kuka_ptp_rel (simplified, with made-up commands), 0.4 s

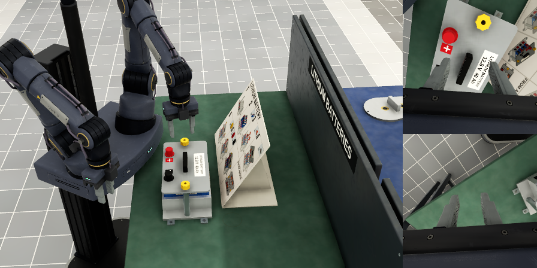R joints 23 -6 7 118 -21 64 -10, 304 -341 1095, 0 0 -100, -4 100 0, 33. L joints -74 28 -46 111 3 60 -16, 343 34 1087, 0 0 -100, 69 72 0, 60. Torso joints 584. Base. Camera 1061 -1100 2071, -40 70 -60, 88 47 -3

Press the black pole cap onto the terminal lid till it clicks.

END
